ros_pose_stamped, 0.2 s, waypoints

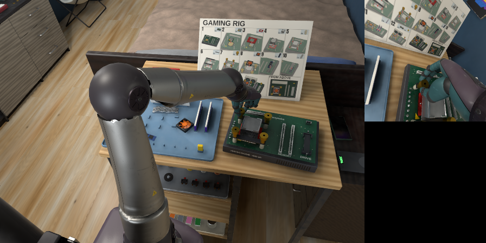R 555 -113 108, 0 1 -100, 93 -36 0, 13, tips 11 32 123, 25 58 125, 6 63 125, -9 41 58, -21 40 53. Base. Camera -109 -193 774, 62 28 -73, 33 -94 -8
pose: {position: {x: 0.5553, y: -0.1130, z: 0.1076}, orientation: {x: -0.826, y: -0.564, z: -0.003, w: 0.002}}
gripper: {position: 0.0132}
thumb: {thumb_x: 0.0114, thumb_y: 0.0322, thumb_z: 0.1234}
index: {index_x: 0.0250, index_y: 0.0582, index_z: 0.1246}
middle: {middle_x: 0.0061, middle_y: 0.0627, middle_z: 0.1253}
ring: {ring_x: -0.0095, ring_y: 0.0406, ring_z: 0.0579}
little: {little_x: -0.0212, little_y: 0.0397, little_z: 0.0526}
base: {forward: 0.0000, left: 0.0000, turn_left: 0.000}

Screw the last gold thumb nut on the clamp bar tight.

pose: {position: {x: 0.5562, y: -0.1132, z: 0.1075}, orientation: {x: -0.890, y: -0.455, z: -0.003, w: 0.002}}
gripper: {position: 0.0002}
thumb: {thumb_x: 0.0208, thumb_y: 0.0672, thumb_z: 0.1065}
index: {index_x: 0.0208, index_y: 0.0424, index_z: 0.1180}
middle: {middle_x: 0.0052, middle_y: 0.0426, middle_z: 0.1151}
ring: {ring_x: -0.0095, ring_y: 0.0411, ring_z: 0.0574}
little: {little_x: -0.0211, little_y: 0.0405, little_z: 0.0517}
base: {forward: 0.0001, left: 0.0001, turn_left: 0.000}
